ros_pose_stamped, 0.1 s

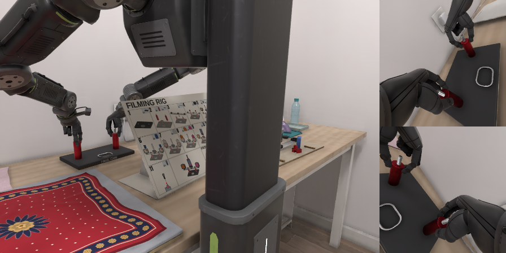R 594 -106 81, 0 0 -100, 96 27 0, 19, tips 7 23 104, 20 53 105, 5 55 105, -8 36 47, -18 35 43. L 588 63 83, -1 0 -100, -83 56 1, 18, tips 18 -25 104, 21 -56 105, 4 -55 105, -9 -36 47, -18 -35 43. Base. Camera -361 460 356, 66 -72 -22, -74 -67 1
right_pose: {position: {x: 0.5944, y: -0.1059, z: 0.0815}, orientation: {x: -0.602, y: -0.798, z: 0.000, w: 0.001}}
right_gripper: {position: 0.0187}
right_thumb: {thumb_x: 0.0072, thumb_y: 0.0228, thumb_z: 0.1042}
right_index: {index_x: 0.0198, index_y: 0.0530, index_z: 0.1047}
right_middle: {middle_x: 0.0051, middle_y: 0.0551, middle_z: 0.1053}
right_ring: {ring_x: -0.0084, ring_y: 0.0357, ring_z: 0.0469}
right_little: {little_x: -0.0181, little_y: 0.0346, little_z: 0.0426}
left_pose: {position: {x: 0.5882, y: 0.0632, z: 0.0831}, orientation: {x: 0.471, y: -0.882, z: -0.002, w: 0.003}}
left_gripper: {position: 0.0176}
left_thumb: {thumb_x: 0.0180, thumb_y: -0.0253, thumb_z: 0.1040}
left_index: {index_x: 0.0212, index_y: -0.0558, index_z: 0.1054}
left_middle: {middle_x: 0.0039, middle_y: -0.0552, middle_z: 0.1047}
left_ring: {ring_x: -0.0085, ring_y: -0.0359, ring_z: 0.0470}
left_little: {little_x: -0.0182, little_y: -0.0354, little_z: 0.0428}
base: {forward: 0.0000, left: 0.0000, turn_left: 0.000}

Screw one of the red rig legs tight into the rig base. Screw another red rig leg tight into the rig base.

right_pose: {position: {x: 0.5955, y: -0.1069, z: 0.0826}, orientation: {x: -0.640, y: -0.768, z: 0.000, w: 0.002}}
right_gripper: {position: 0.0037}
right_thumb: {thumb_x: 0.0192, thumb_y: 0.0507, thumb_z: 0.0932}
right_index: {index_x: 0.0177, index_y: 0.0416, index_z: 0.1007}
right_middle: {middle_x: 0.0046, middle_y: 0.0407, middle_z: 0.0989}
right_ring: {ring_x: -0.0085, ring_y: 0.0362, ring_z: 0.0468}
right_little: {little_x: -0.0176, little_y: 0.0342, little_z: 0.0429}
left_pose: {position: {x: 0.5879, y: 0.0622, z: 0.0831}, orientation: {x: 0.428, y: -0.904, z: -0.002, w: 0.003}}
left_gripper: {position: 0.0028}
left_thumb: {thumb_x: 0.0105, thumb_y: -0.0508, thumb_z: 0.0925}
left_index: {index_x: 0.0183, index_y: -0.0402, index_z: 0.0999}
left_middle: {middle_x: 0.0049, middle_y: -0.0447, middle_z: 0.1002}
left_ring: {ring_x: -0.0090, ring_y: -0.0354, ring_z: 0.0473}
left_little: {little_x: -0.0179, little_y: -0.0355, little_z: 0.0430}
base: {forward: 0.0000, left: -0.0001, turn_left: -0.001}
